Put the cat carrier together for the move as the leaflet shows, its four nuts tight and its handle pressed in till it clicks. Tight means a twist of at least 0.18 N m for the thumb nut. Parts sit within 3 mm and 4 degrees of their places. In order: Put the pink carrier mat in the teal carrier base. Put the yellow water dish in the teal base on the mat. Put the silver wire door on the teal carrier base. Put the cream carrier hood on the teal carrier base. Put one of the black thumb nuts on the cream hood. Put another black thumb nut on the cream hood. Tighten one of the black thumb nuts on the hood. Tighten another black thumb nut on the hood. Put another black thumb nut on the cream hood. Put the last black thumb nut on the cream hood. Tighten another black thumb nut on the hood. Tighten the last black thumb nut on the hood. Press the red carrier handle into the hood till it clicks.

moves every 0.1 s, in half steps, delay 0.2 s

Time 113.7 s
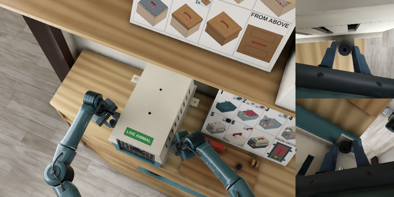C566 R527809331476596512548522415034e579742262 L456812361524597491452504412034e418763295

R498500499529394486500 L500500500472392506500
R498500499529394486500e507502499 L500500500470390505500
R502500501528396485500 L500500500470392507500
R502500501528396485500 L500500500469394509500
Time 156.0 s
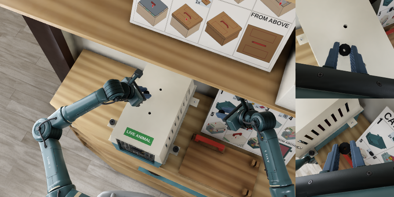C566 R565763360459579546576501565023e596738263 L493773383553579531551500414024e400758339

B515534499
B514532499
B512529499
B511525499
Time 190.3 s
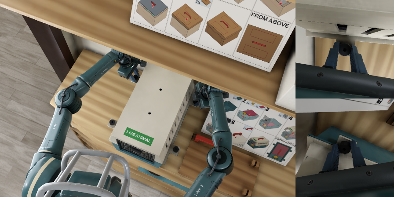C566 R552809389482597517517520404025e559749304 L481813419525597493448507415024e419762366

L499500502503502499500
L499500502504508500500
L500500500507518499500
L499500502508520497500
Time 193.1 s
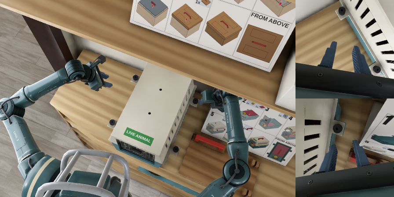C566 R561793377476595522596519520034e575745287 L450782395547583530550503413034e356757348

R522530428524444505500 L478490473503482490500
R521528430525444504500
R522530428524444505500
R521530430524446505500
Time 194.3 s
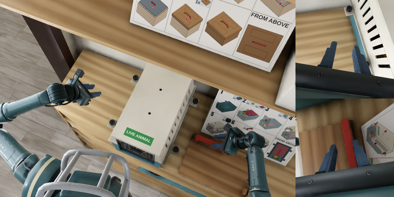C566 R572820343447582522539500592034e588763257 L442778386548576543566500425034e347756339

hold
hold
R492522507
R482544513
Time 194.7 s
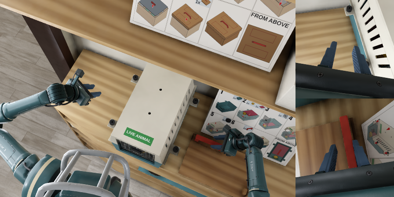C566 R572822343447582522539500592034e588763257 L442778386548576543566500425034e347756339

R479554516
R481548515e493514519
R491528509e496506513
hold
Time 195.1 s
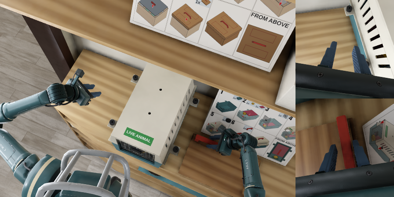C566 R568832346447582522539500592034e586767262 L442778386548576543566500425034e347756339

hold
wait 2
R500500500500500500475
hold
hold
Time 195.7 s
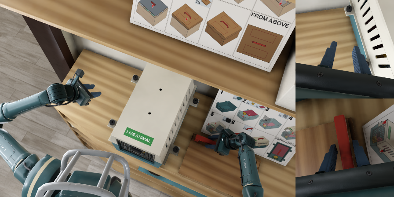C566 R568833347448582522539500592033e586767262 L442778386548576543566500425034e347756339

hold
hold
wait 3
R500496500
R500482500
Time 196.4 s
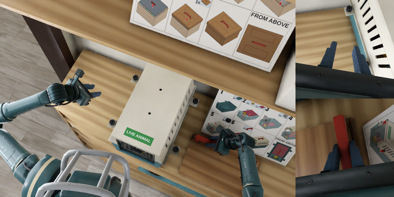C566 R568833347448582522539500592021e586767262 L442778386548576543566500425034e347756339

R500460500
R498432499500502500500
R496408500500508500500
R492390498500520500500
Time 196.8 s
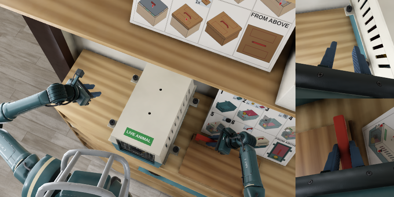C566 R568824347448582523540499592021e587764260 L442778386548576543566500425034e347756339

R486380497500530500500
R479378501500536500500e506452461 Le499500502
R475384510499542502500
R464394527501548503500
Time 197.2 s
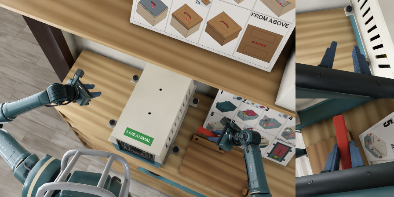C566 R565799346454582533558499582021e589755252 L442778386548576543566500425034e347756339

R455404540500554500500
R447412548500558500500
R442416554500562500500
R438434552499560502500e479440556
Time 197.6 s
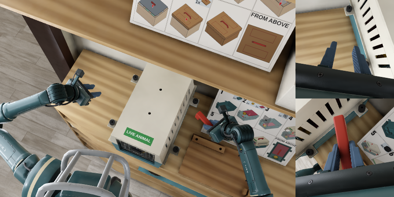C566 R555777354471582549585499553021e588746254 L442778386548576543566500425034e347756339

R430452550501562503500
R418474549502564501500
R408492546500562500500
R404504544499562502500
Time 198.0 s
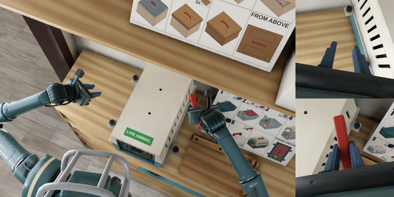C566 R540766365496582557600499509021e581733269 L442778386548576543566500425034e347756339

R408508541499560502500
R424510531500550500500
R444506523500536500500e432474560
R472502511502518501500
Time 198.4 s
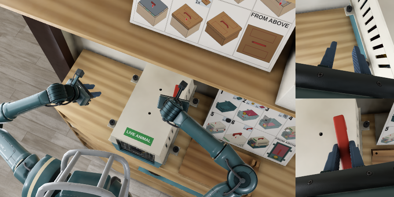C566 R520767373520582554594499467021e564724291 L442778386548576543566500425034e347756339

R492500503502506501500
hold
hold
R490504502
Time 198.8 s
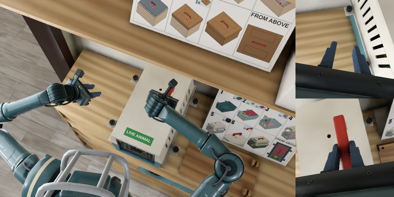C566 R517768375524581553591499459021e559722295 L442778386548576543566500425034e347756339

R478506505497500501500
R463508511
R455512514499498502500
R461514512
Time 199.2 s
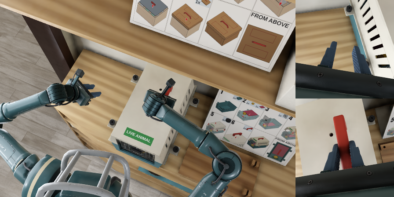C566 R512769376524582552591499459021e556722298 L442778386548576543566500425034e347756339

R471516508500498500500
R485518504
R495518502
R500518500
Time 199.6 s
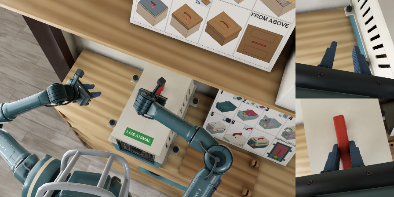C566 R506772378523582552592499460021e552724302 L442778386548576543566500425034e347756339

R501518498
R501518498
R501526498
R501530498
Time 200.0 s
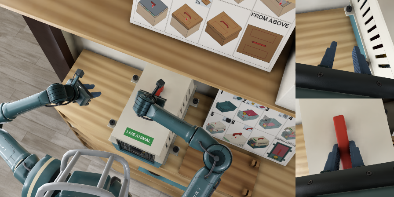C566 R506774378523581553592500460021e552725302 L442778385548576543566500425034e347756339

R501532498
hold
hold
R501524498
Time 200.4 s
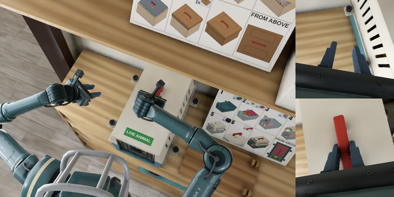C566 R506775378524581554592500460021e552725302 L442778385548576543566500425034e347756339

R499514497
R499506497
R499498497
hold
R499496497
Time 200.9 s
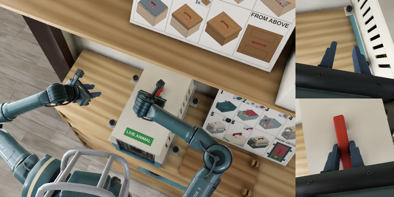C566 R506775378523582553592500460021e552725302 L442778386548576543566500425034e347756339

hold
hold
R500500500500500500500
hold
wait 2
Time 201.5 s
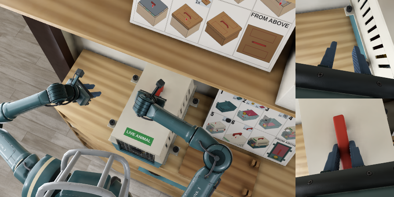C566 R506775378523582552592500460021e552725302 L442778386548576543566500425034e347756339

R500500500500500500524
hold
hold
hold
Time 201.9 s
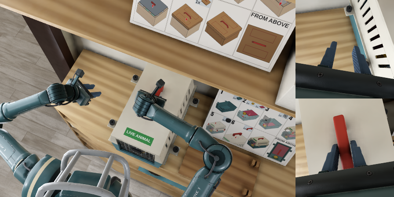C566 R506775378523582553592500460035e552725302 L442778386548576543566500425034e347756339

hold
hold
R499496497
R497484492
R495472487497500501500
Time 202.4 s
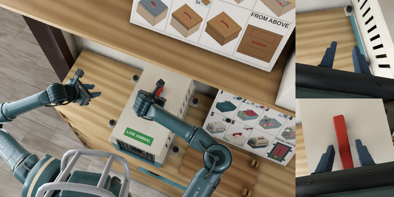C566 R505774378523582552592500460045e552725302 L442778386548576543566500425034e347756339

R493462483
R495458475500498500500
R504460460503494499500
R520466443504490500500
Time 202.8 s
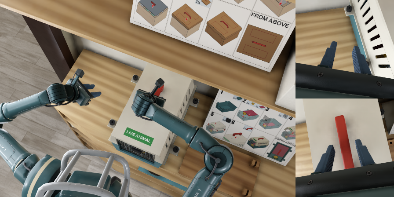C566 R504767374523582552592500460045e552721300 L442778386548576543566500425034e347756339

R536472424505484498500
R545478409507478499500
R549480406507478499500
R550482404507478499500
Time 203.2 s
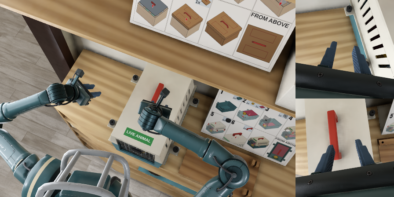C566 R511760358517580558596500471045e566719286 L442778386548576543566500425034e347756339

R548482408507476499500e566524385
R545482415507478499500
R534486432505484498500
R522492455503490499500
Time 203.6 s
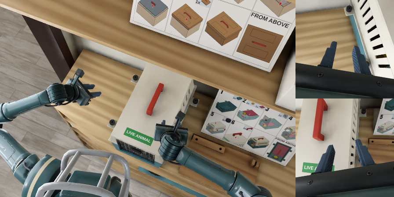C566 R522756338507576565599501488045e581725262 L442778386548576543566500425034e347756339

R510496480
R502498496500498500500
hold
hold
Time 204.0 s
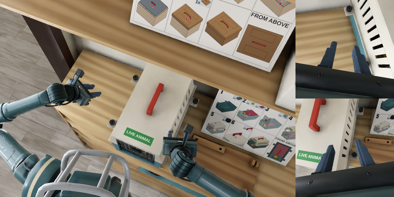C566 R524755332504575566600500493045e584728254 L442778386548576543566500425034e347756339

hold
hold
hold
hold
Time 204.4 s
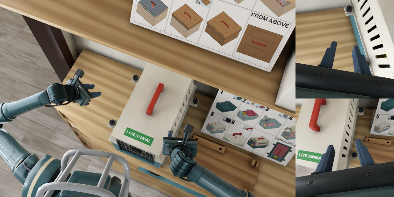C566 R525755332504575566600500493045e584728254 L442778386548576543566500425034e347756339

hold
hold
hold
hold
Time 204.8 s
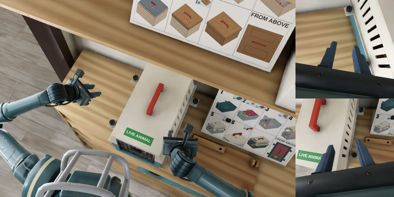C566 R525755332504575566600500493045e584728254 L442778386548576543566500425034e347756339

done
